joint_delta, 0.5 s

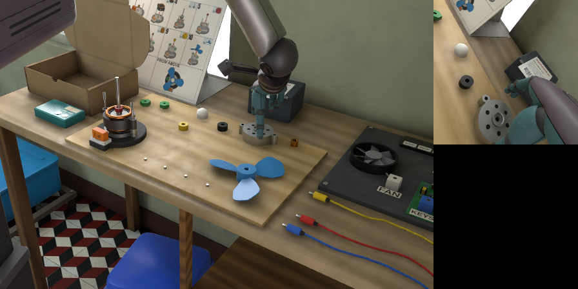R joints 32 92 -21 62 -75 -43 51, 542 -322 55, 2 1 -100, 98 18 2, 96, tips 15 -9 124, 23 103 125, 6 103 125, -10 40 66, -21 39 59. Torso joints 935. Base. Camera -455 -411 583, 84 16 -51, 20 -98 3

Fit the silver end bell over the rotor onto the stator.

R506538502458502508505486t500508501i500491501m500492500r500501500l500500500 B500500500
